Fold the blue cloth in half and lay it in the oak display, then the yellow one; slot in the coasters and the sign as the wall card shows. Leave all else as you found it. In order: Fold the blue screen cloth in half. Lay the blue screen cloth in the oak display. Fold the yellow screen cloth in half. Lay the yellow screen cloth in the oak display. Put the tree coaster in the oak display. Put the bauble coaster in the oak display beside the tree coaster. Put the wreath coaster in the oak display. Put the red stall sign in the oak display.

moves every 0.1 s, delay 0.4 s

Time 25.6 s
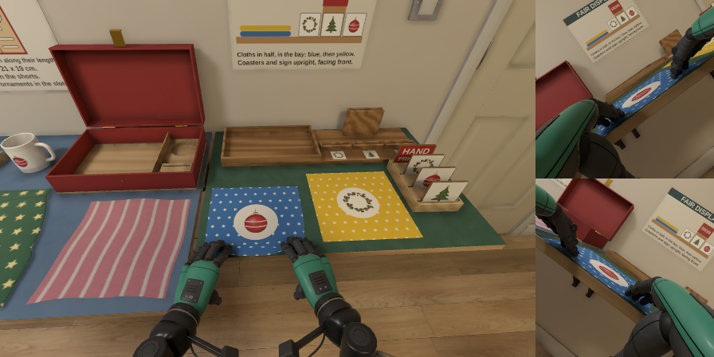C543 R517636327476580555479440578096t515488623i521605624m504607625r488605621l472604602e603591236 L479638325518580557487560421096t515512623i521395624m504392625r487393622l472396602e412597215 E494535

R501509489 L501509490
R501508489 L501508490m501524501
R500504490m501477501 L501504491
R500500492 L500499492e491495502
R500492494 L500492494i501503501m501523501r500499500
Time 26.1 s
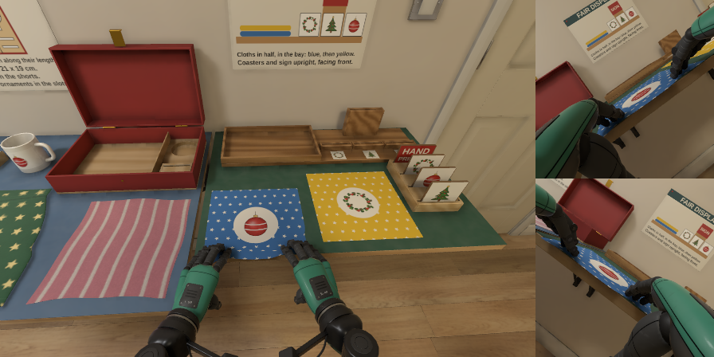C543 R517636324477580555479440578096t515488623i521605624m504608625r488607622l472604602e603591235 L479638322518580557487560421096t515512623i521395624m504392625r487394622l472396602e411597213 E494535

R501486496m500483500e509492506 L500486496
R501489498i500501500m500490500 L501489497i500495498m500512500
Ri500511498m499507500 Li500494498m500496500
Ri500513497m499517499 L500499500i500494498m499483500
Rm499518499 Lm499481499
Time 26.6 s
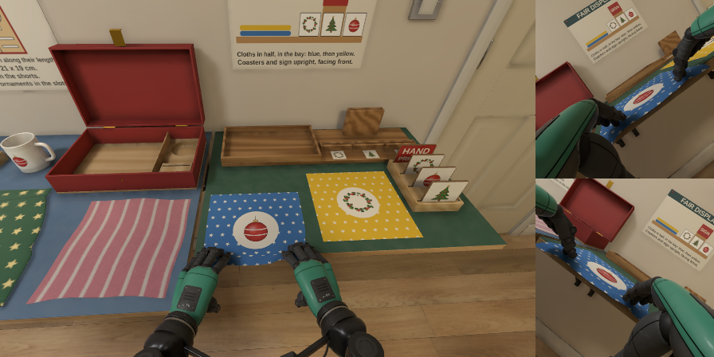C543 R517633322477581553479442579090t515488623i521593627m505592626r488607622l472604602e605589234 L479635320518581556487558420093t515512623i521401626m505408626r487394622l472396602e409595213 E494535

Ri500504499m500512499 Lm499485499
Li500497499
L500501500
hold
hold
